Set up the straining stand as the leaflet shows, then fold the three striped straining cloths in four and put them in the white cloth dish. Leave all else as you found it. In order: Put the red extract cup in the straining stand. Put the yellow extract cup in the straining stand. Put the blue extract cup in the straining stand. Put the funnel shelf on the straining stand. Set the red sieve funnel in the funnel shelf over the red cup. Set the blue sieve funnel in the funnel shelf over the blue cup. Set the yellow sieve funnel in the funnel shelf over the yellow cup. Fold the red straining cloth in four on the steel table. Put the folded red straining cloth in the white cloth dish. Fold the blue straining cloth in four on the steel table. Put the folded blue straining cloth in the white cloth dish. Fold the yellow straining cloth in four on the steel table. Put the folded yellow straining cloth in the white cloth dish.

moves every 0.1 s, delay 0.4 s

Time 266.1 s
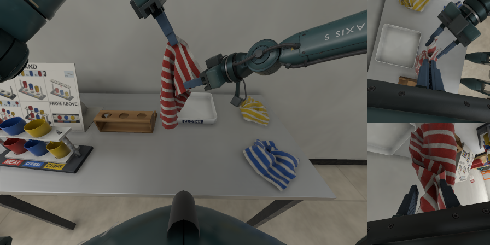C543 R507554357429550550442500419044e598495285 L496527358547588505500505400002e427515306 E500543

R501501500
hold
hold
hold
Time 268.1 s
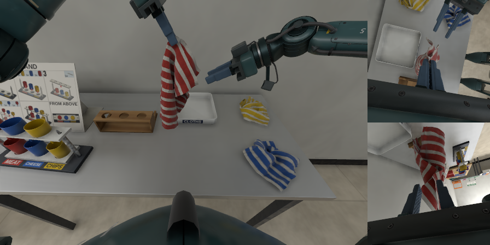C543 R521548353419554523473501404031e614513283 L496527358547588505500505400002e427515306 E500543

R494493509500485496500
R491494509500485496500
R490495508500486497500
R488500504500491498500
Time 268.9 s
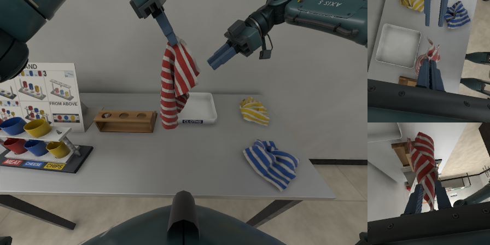C543 R522541360424563484520500402025e594515300 L496527358547588505500505400002e427515306 E500543

R491508498
R492506498
R495505499
R498503500
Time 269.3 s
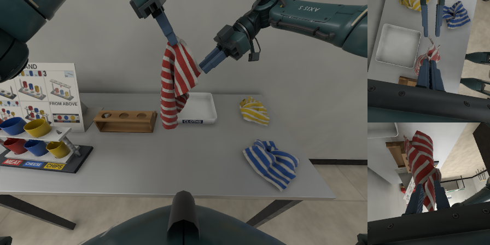C543 R516545359426564481525500403022e590516303 L496527358547588505500505400002e427515306 E500543

hold
hold
hold
hold
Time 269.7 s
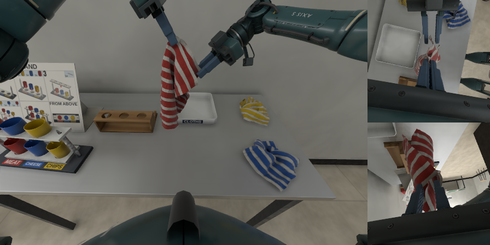C543 R512548359426564481525500403022e589517303 L496527358547588505500505400002e427515306 E500543

hold
hold
hold
hold
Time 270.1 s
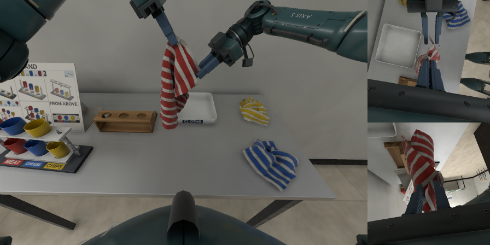C543 R512548359426564481524500403022e589517303 L496527358547588505500505400002e427515306 E500543

hold
R500500500500500500497
hold
R500500500500500500497
hold
R500500500500500500497
hold
R500500500500500500497
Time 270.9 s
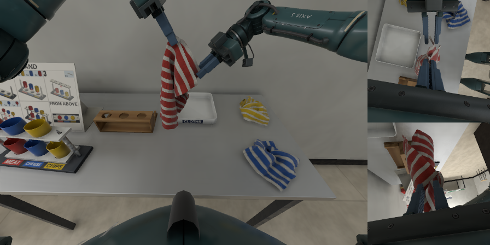C543 R512548359426564481524500403017e589517303 L496527358547588505500505400002e427515306 E500543

hold
R500500500500500500497
hold
R500500500500500500497
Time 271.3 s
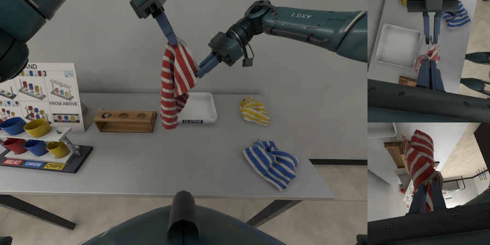C543 R512548359426564481524500403011e589517303 L496527358547588505500505400002e427515306 E500543

hold
hold
hold
hold
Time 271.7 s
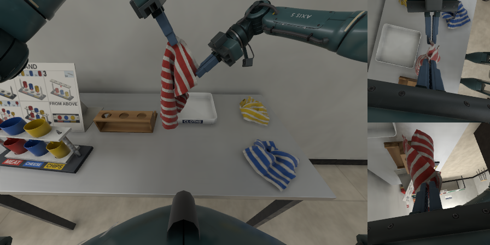C543 R512548359426564481524500403002e589517303 L496527358547588505500505400002e427515306 E500543

R500500500500500500506
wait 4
R500497500501501502500 L500500500500500500506
R500495500502502504500
R501492500503503507500 L500499500
R501489501504505510500 L500498500
R501487501505506513500
R501486501506506514500 L501498499
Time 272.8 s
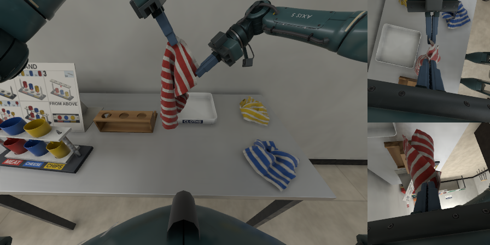C543 R512548359425563482524500403002e590517303 L496527358547588505500505400002e427515306 E500543

R502485501506507514500 L500498500
R502485501506507514500 L500498500
R501486502507508511500 L500498500
R501487502509509508500 L499498500
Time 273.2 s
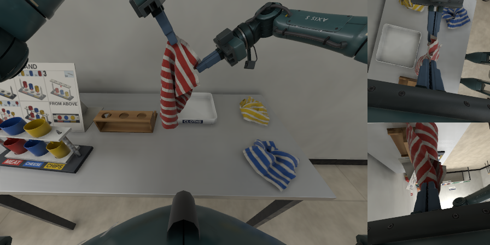C543 R513543359415552491516509402002e598519300 L496527358547588505500505400002e427515306 E500543

R501487502511510506500 L499498500
R501487503512510505500 L499497500
R501487503512511505500 L499498500
R501487502512511505500 L499498500
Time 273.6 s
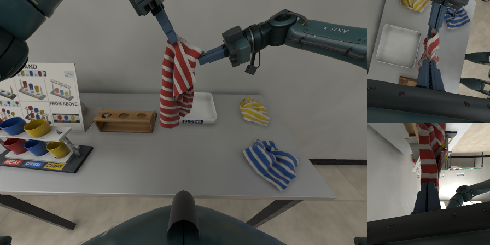C543 R513537359406535505502521402002e607524295 L496526358547588505500505400002e428515306 E500543

R501487502512511504500 L499498500
R501487502511511504500 L499497500
R501488502511510504500 L499498500
R501489502510509504500 L499498500
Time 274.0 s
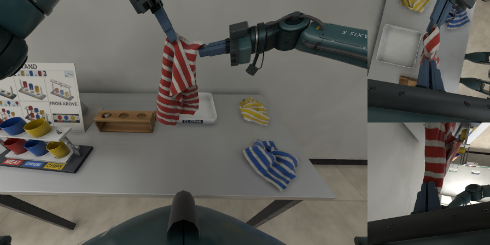C543 R514531361406524525485537408002e613525289 L495525358547588505500505400002e428514306 E500543

R501490502509508504500
R501492501507506503500 L499499500500500500522
R501494500505505500500
R500495501504505498500
